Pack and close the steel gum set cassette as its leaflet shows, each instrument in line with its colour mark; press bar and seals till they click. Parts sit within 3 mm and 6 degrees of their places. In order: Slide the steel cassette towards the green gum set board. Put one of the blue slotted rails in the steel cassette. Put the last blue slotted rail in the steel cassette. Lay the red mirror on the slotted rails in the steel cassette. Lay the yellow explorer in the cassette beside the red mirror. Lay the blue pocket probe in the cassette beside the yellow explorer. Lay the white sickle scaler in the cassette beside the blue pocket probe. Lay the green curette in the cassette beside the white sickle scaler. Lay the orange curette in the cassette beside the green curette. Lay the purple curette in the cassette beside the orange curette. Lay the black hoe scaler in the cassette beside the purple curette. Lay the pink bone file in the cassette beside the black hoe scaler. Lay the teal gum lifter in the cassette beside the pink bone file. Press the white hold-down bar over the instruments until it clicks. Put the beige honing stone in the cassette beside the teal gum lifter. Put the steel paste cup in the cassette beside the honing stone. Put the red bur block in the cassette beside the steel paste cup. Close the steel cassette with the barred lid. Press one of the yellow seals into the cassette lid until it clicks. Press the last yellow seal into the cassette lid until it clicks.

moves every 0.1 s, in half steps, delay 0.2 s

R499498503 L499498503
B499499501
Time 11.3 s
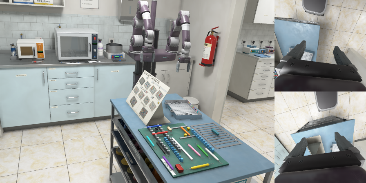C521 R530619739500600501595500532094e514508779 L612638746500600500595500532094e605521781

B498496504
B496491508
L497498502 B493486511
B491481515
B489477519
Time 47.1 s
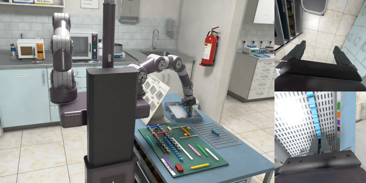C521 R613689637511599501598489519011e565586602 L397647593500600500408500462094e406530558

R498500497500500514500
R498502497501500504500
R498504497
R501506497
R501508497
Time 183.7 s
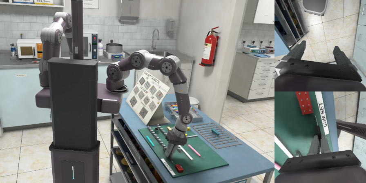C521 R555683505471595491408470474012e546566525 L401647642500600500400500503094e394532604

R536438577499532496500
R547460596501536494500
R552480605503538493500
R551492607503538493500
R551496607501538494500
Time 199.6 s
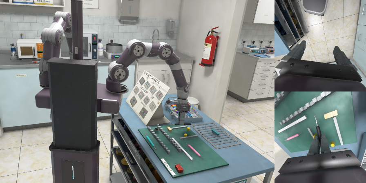C521 R585672574502598479486521597011e544560576 L400647642500600500400500503094e394531605

R562494598526498502500
R554496604526498502500
R539496611527496501500
R527496614527496501500
R512496617527498501500
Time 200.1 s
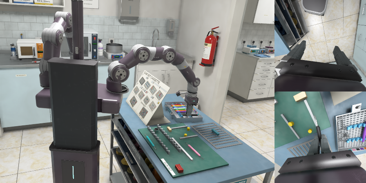C521 R601670603498600502484498599011e550569583 L400647643500600500400500503094e394531605

R500498617527498504500
R493508617527498504500
R488520613526496502500
R488538591524498501500
R491550563522498500500
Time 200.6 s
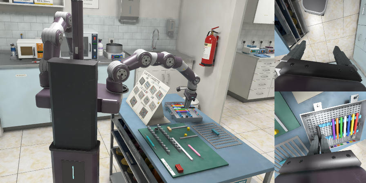C521 R601672630494598521482479596011e550581592 L400647643500600500400500503094e394531605

R495546532514500500500
R496534512507500500500
R498518504
hold
hold
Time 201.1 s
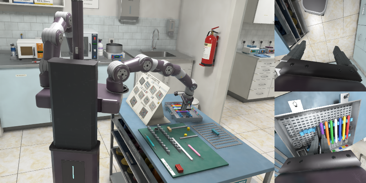C521 R600682640493595530482469593011e551592595 L401647642500600500400500503094e394531605

hold
hold
hold
R497496495
hold
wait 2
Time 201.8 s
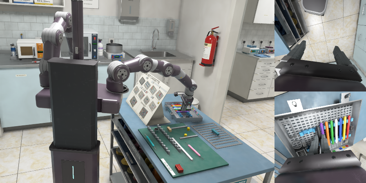C521 R600682639493595530482469593011e551592594 L400647642500600500400500503094e394531605

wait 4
R497500499
R497504499
R497508499500498500500
R499508498
R499508498
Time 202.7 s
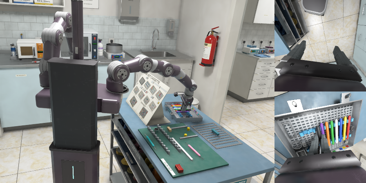C521 R600683639493595530482469593011e551594595 L400647643500600500400500503094e394531605

R499510498
R499508498
R497508499
R497508499
R499508498
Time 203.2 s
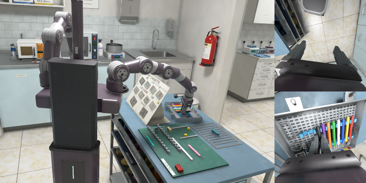C521 R600687639493595530481469593011e551597595 L400647643500600500400500503094e394531605

R496508498e501508502
Re501504502
R497502499
hold
hold
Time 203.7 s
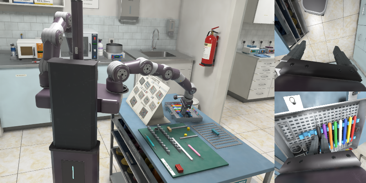C521 R600688639493595530481469593011e551598595 L401647642500600500400500503094e394531605

hold
R497498499500500500514
R497498499500500500505
hold
hold
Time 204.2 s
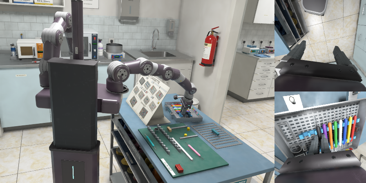C521 R600689640493595530481469593025e551598595 L400647643500600500400500503094e394531605

R498488494
R499474491
R501456483500502500500
R503438472498508501500
R503430450496518501500
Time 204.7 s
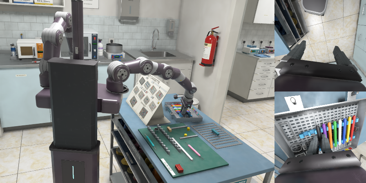C521 R600684638493595530482469593016e551593594 L400647643500600500400500503094e394531605

R504434426494528502500
R502448405494534502524
R502466394494536502500
R501482389494538502500
R500492387494538502500
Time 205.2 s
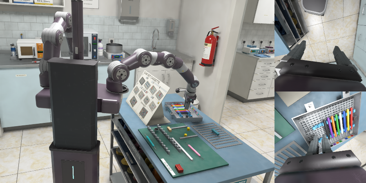C521 R602671621499596528502472596039e551571584 L400647642500600499400500503094e394531605

R497498387496536501500
R496498385497536499500
R492498386497538499500
R489498385497538499500
R487500386497536499500
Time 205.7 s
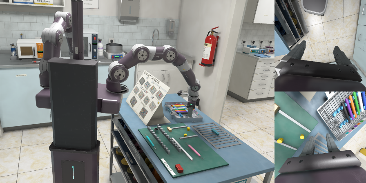C521 R602669589509597523538475589040e549563569 L400647642500600499400500503094e394531605

R486500387497536499500
R481500388499538498500
R479498387499538498500
R477498388501538497500
R475502389501538497500
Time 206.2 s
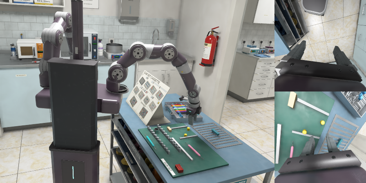C521 R599670563516597519562475574040e546558553 L400647642500600500400500503094e394531605

R474506388501536497500
R475512389502536496500
R476522401503534498500
R479532418503530498500
R486536442501522497500
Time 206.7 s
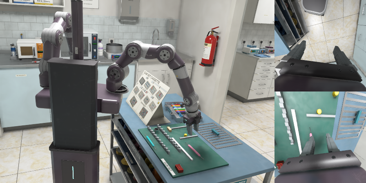C521 R592672532525596515584471547040e541559537 L400647642500600500400500503094e394531605

R491534468
R495524489
R498510497
hold
R497498499
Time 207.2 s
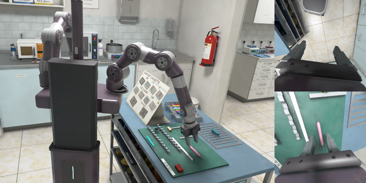C521 R591680524527595513587470538040e541566532 L400647642500600500400500503094e394531605

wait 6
R498498501
hold
hold
R498498501
hold
hold
R498506504500502500478
R500516507
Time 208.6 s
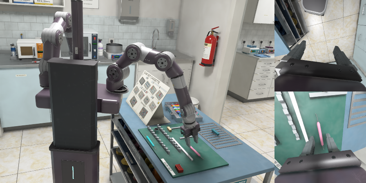C521 R591680524527595512587470538040e541566532 L400647642500600500400500503094e394531605

R505526508
R507530507
R506530506
R505526504
R504518502
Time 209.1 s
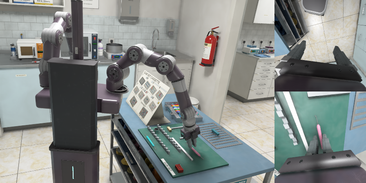C521 R592687526527595512588470537018e544572533 L401647642500600500400500503094e394531605

R504512502
hold
hold
hold
R500502500502500499482
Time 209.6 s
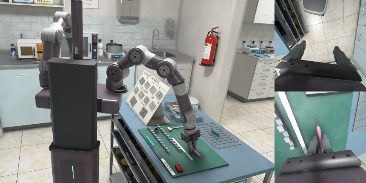C521 R593690526527595512588470538018e545575533 L400647642500600500400500503094e394531605

hold
hold
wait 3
R497488502
R497468502500498500500
R499442506498494501500
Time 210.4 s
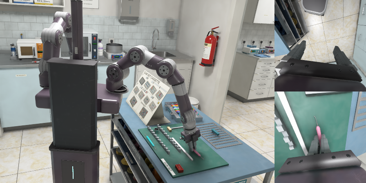C521 R593689526528595513588469537011e544575533 L400647642500600500400500503094e394531605

R500426514499490503500
R505426544498480504500
R511436574496468505500
R513456597496464505500
R517476606498464504500
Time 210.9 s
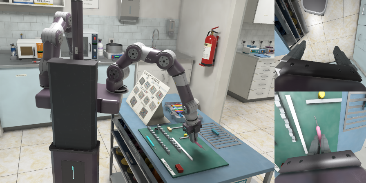C521 R594674533525596514583471548011e543560539 L400647642500600500400500503094e394531605

R518490611498462504500
R518494611499462503500
R516496612501462502500
R515498610501464502500
R515496610501464502500
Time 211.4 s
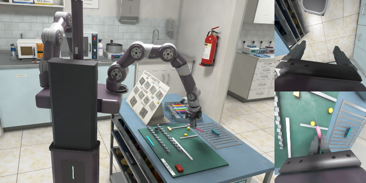C521 R599670561516597518563476574011e547559555 L401647642500600500400500503094e394531605

R513498611501462502500
R513498611503462501500
R511496612504462499500
R509496612504462499500
R506496611504464499500
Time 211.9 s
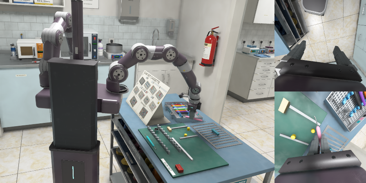C521 R603670593507597523533476592011e551564571 L400647642500600500400500503094e394531605

R503496610506464498500
R499498611506464498500
R490506609506462498500
R483516602509464499500
R482536579509468499500
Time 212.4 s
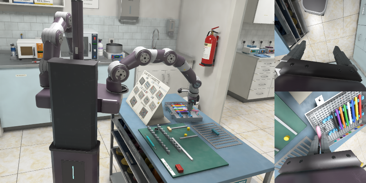C521 R603670619499597526504474596011e551574586 L400647643500600500400500503094e394531605

R486550552508474497500
R493548526506484498500
R498536508
R498518501
hold
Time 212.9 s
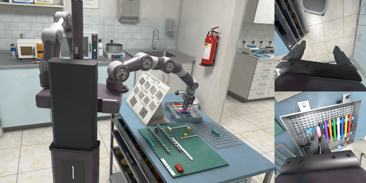C521 R601681635493595530482469593011e552589592 L401647643500600500400500503094e394531605

R496496498499500498500
hold
R499498498
R499498498
hold
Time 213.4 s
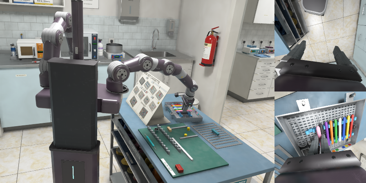C521 R600682635494595530482469593011e552589592 L400647643500600500400500503094e394531605

hold
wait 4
R498496497
hold
hold
hold
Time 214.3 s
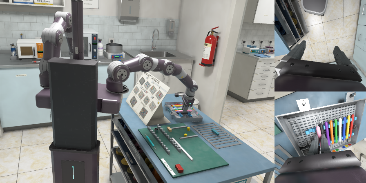C521 R601682635494595530482469593011e552589592 L400647643500600500400500503094e394531605

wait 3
R498500497
R498504497500498500500
R498506497
R499506498
R499506498
R496508498502498499500
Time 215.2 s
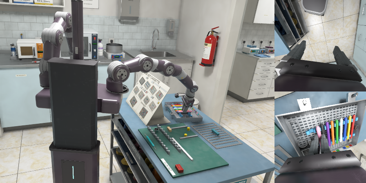C521 R601684634493595530481469593011e552591592 L400647643500600500400500503094e394531605

R496508498
R498508497500500500500
R499506498
R499506498
R497508499
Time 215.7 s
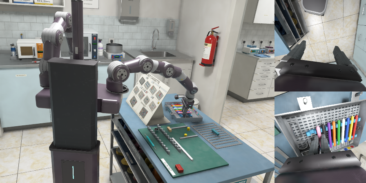C521 R601686634493595530481469593011e552594592 L400647643500600500400500503094e394531605

R497508499
R499504498
hold
hold
hold
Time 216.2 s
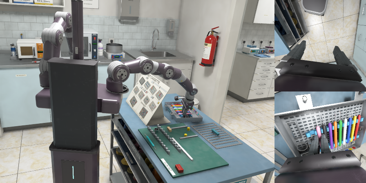C521 R601688634493595530481469593011e552596592 L400647643500600500400500503094e394531605

R496498498500500500515
R496498498500500500505
hold
hold
R499488496
R499474491
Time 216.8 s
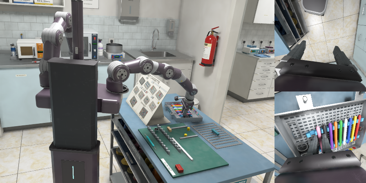C521 R601688634493595530481469593016e552596592 L400647643500600500400500503094e394531605

R499456484499496498500
R497440473499488498500
R491436458496480498500
R482440440495470496500
R473452427492464496524
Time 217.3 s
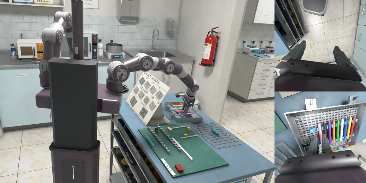C521 R600676627492596528470471591016e552583589 L400647642500600499400500503094e394531605

R465466418492462496500
R459480417493460497500
R458490415494460499500
R456496414493462500500
R455498413493462500500
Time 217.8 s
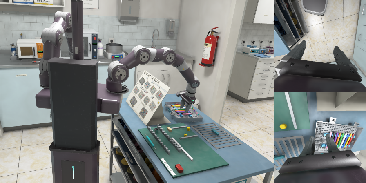C521 R592670609488597521442476578040e550568581 L400647642500600499400500503094e394531605

R454498415494460499500
R451500418496460501500
R446500421496460501500
R441498424496460501500
R436498427497462502500
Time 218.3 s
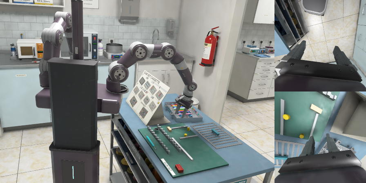C521 R580670587483598513418479554040e546560571 L400647642500600499400500503094e394531605

R430500434495462503500
R426500439495460503500
R422498446496460505500
R418498451499462506500
R415498458499462506500
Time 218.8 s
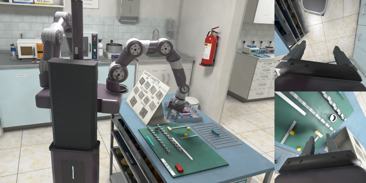C521 R560670569478598503404478520040e541553565 L400647642500600500400500503094e394531605

R413498462497460507500
R411498463498460508500
R413500462500460507500
R413500462500462507500
R430512467498464508500
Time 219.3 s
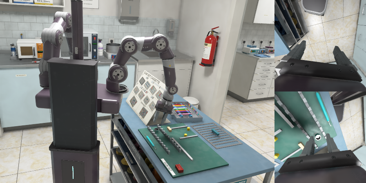C521 R540670560474596496404474489040e534548561 L400647642500600500400500503094e394531605

R461536478501468509500
R488548489500478507500
R499542496499490503500
R499526498
R497510499
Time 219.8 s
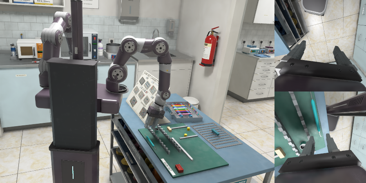C521 R531678555470595490411468467040e537555561 L401647642500600500400500503094e394531605

hold
R497498499
hold
hold
hold
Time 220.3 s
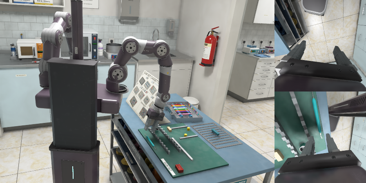C521 R531680555470595490411469467040e538556561 L400647642500600500400500503094e394531605

hold
R498500501
hold
R499498498
hold
hold
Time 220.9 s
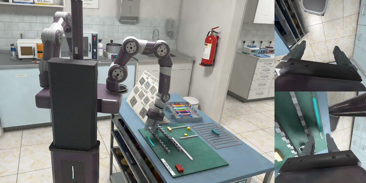C521 R531680555470595490411469467040e538557561 L400647642500600500400500503094e394531605

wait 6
R494506499500500500478
R490516499
R488524496
R488528496
R488528496
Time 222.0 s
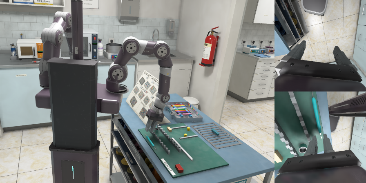C521 R530683555470595490411468467018e539559561 L400647642500600500400500503094e394531605

R489526498
R492520498
R493512497
hold
hold
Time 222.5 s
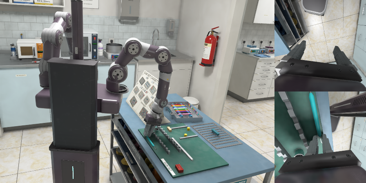C521 R528689554470595490411468467018e540565560 L400647642500600500400500503094e394531605

R496502498500500500482
hold
hold
hold
hold
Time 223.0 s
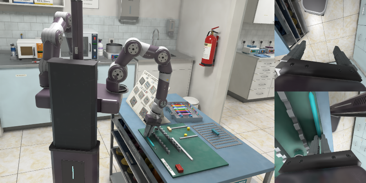C521 R528689554471595490411469467011e540565560 L400647642500600500400500503094e394531605

hold
R499490498
R499474498
R499454498
R496438498
R496432498
R497436499
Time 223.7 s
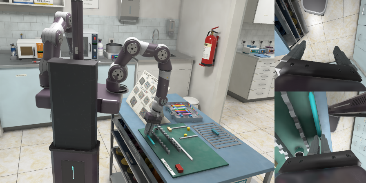C521 R528682554471595490411469467011e537557560 L401647642500600500400500503094e394531605

R497450499
R497466499
R500482500
hold
R499498498
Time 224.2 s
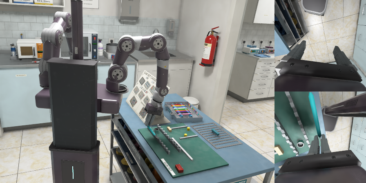C521 R528669554471595490411469467011e532547560 L400647642500600500400500503094e394531605

hold
B500500501
B495496509
B485489523
B475480539
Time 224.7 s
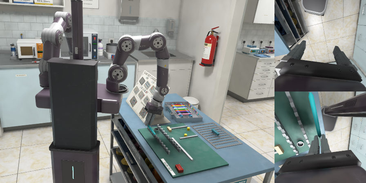C521 R528669555471595489411469466011e532546560 L399647641500600499400500501094e394531604

B467473553
B460468563
B457465569
B457464570
B459466567
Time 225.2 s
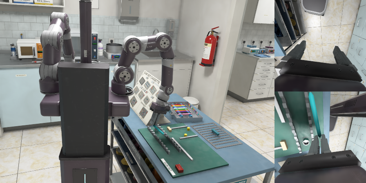C521 R541669554474595483421469447011e542546561 L396647611500600500402500480094e398531577

B464470559
B471476548
B480484533
B490493516
hold
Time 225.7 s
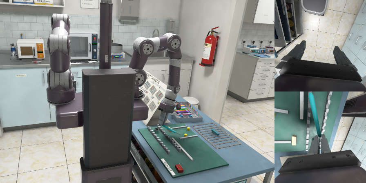C521 R551670558477595479432469434011e551546565 L399646588500600500407500463094e407531552

hold
hold
hold
hold
hold
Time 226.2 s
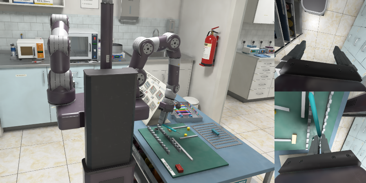C521 R549669558477595479432469434012e551547565 L397647589500600500407500463094e407531551

hold
hold
R505498504501506497500
R515498512501512497500
R528498520501520494500
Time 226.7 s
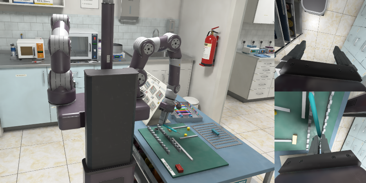C521 R550669559477595479430469435011e551546565 L398647588500600500407500463094e407531551

R535498527502526492500
R542498535502532492500
R547498539502536492500
R550500539502538492500
R551498541503538491500
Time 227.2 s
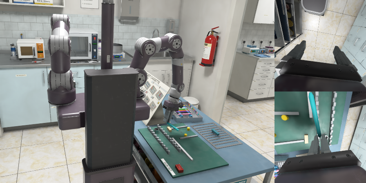C521 R561669568479597486413475458011e553548567 L398647588500600500407500463094e407531551

R550498539503538491500
R548498540503538493500
R548498540503538493500
R549496542503538493500
R547498543504538495500
